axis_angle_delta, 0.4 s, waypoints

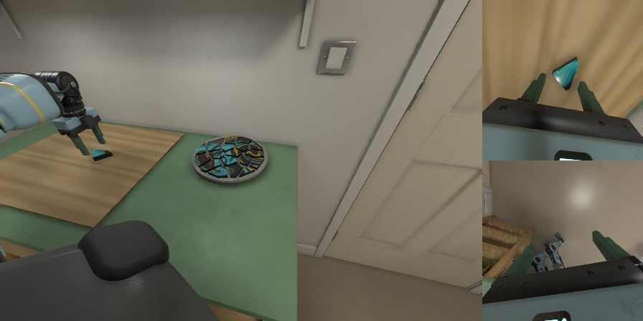R 306 -459 142, 0 0 -100, -50 -87 0, 110. L 289 805 60, 0 0 -100, 86 51 0, 63. Base. Head 40 38. Camera 205 56 422, 60 51 -61, 64 -77 0

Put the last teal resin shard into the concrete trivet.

right position: 0.0 0.0 0.0
left position: -0.1 0.1 -2.5; rotation: 0.95 0.21 0.23 0.2
base: 0.0 0.0 0.0
